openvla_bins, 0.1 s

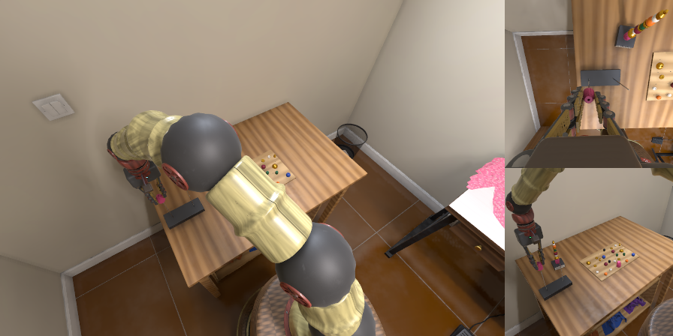R -350 102 850, 0 59 81, 84 -44 32, 23. Base. Camera 977, 1 -58 -81

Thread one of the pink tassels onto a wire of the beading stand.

128 129 130 128 128 128 30 128 128 128
